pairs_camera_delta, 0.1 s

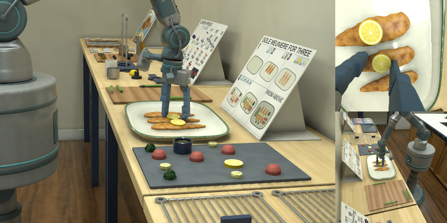R -2 5 1603, -11 96 27, -93 -19 31, 54. Base. Camera 430, 3 -97 -25

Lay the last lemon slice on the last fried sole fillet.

position x=+2 y=-10 z=-5 rotation rx=+0.1 ry=+0.0 rz=+0.0
